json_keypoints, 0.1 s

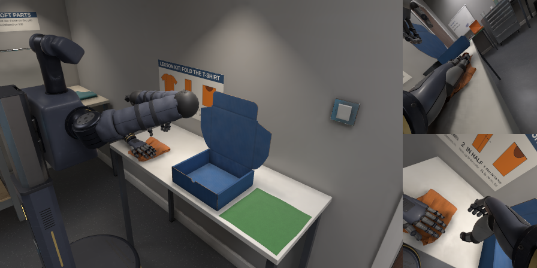R 427 -94 978, 0 0 -100, 100 7 0, 59, tips 14 10 125, 21 84 125, 4 84 125, -13 84 122, -28 87 109. L 391 9 768, 1 -48 -88, 1 88 -48, 30, tips 55 -104 74, 27 -145 95, 4 -153 102, -18 -144 98, -40 -123 85. Base. Camera -269 -1077 1549, 64 63 -44, 70 -71 1
{"right": {"points": [427.3, -94.6, 1097.9, 388.1, -97.2, 977.8, 466.9, -91.3, 978.0], "thumb": [14.5, 10.0, 124.6], "index": [21.2, 84.0, 125.4], "middle": [3.7, 84.0, 125.1], "ring": [-12.7, 84.5, 121.5], "little": [-27.6, 86.6, 109.1]}, "left": {"points": [389.5, 65.8, 873.5, 391.1, 30.7, 756.0, 390.6, -13.5, 779.9], "thumb": [55.1, -103.5, 73.9], "index": [27.0, -145.2, 95.1], "middle": [4.1, -152.7, 101.8], "ring": [-17.8, -144.4, 97.7], "little": [-40.2, -122.5, 85.0]}, "base": [0.0, 0.0, 0.000]}

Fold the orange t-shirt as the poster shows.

{"right": {"points": [429.1, -94.5, 1097.6, 389.5, -97.2, 977.6, 468.8, -91.3, 977.6], "thumb": [14.6, 9.7, 124.6], "index": [21.1, 84.7, 125.4], "middle": [3.8, 84.2, 125.2], "ring": [-12.7, 85.3, 121.5], "little": [-27.4, 86.2, 109.5]}, "left": {"points": [389.2, 65.7, 865.1, 389.9, 31.9, 747.2, 389.7, -12.9, 771.0], "thumb": [55.5, -104.1, 74.9], "index": [27.5, -147.4, 89.9], "middle": [3.6, -152.7, 102.8], "ring": [-17.3, -144.0, 98.5], "little": [-40.8, -120.7, 86.9]}, "base": [0.1, 0.0, 0.000]}
